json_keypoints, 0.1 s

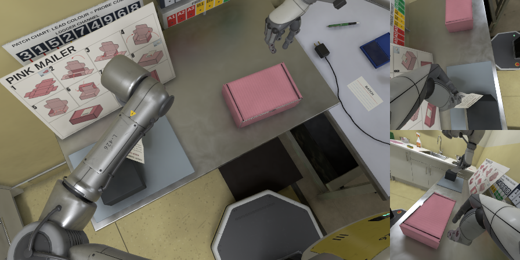R 628 -119 147, -29 2 -96, 1 100 1, 10, tips 15 32 134, 17 69 135, 7 47 80, -11 44 72. L 527 359 175, -36 53 -77, -46 62 64, 0, tips 17 -42 134, 18 -54 135, 7 -48 68, -12 -47 60. Base. Camera 260 298 975, 26 -10 -96, -37 -93 0
{"right": {"points": [663.3, -121.3, 261.3, 628.1, -134.5, 146.3, 628.5, -104.2, 146.7], "thumb": [15.4, 31.5, 134.2], "index": [16.7, 69.0, 135.3], "middle": [6.9, 47.2, 80.1], "ring": [-10.7, 43.9, 71.7]}, "left": {"points": [570.3, 295.2, 267.2, 522.9, 365.4, 181.7, 532.0, 353.1, 168.8], "thumb": [17.1, -41.6, 133.6], "index": [18.2, -54.5, 134.8], "middle": [6.6, -48.4, 68.4], "ring": [-11.6, -46.9, 60.3]}, "base": [0.0, 0.0, 0.000]}

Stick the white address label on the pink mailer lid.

{"right": {"points": [663.5, -121.2, 261.1, 628.3, -134.5, 146.2, 628.7, -104.1, 146.5], "thumb": [15.4, 31.2, 134.9], "index": [16.7, 69.3, 135.1], "middle": [7.4, 47.1, 80.2], "ring": [-10.7, 43.9, 71.8]}, "left": {"points": [555.2, 265.7, 269.1, 521.7, 342.2, 182.4, 528.8, 328.4, 169.8], "thumb": [17.3, -46.8, 131.8], "index": [18.6, -50.6, 133.5], "middle": [6.6, -48.2, 67.9], "ring": [-11.1, -46.3, 60.6]}, "base": [-0.1, 0.0, -0.001]}
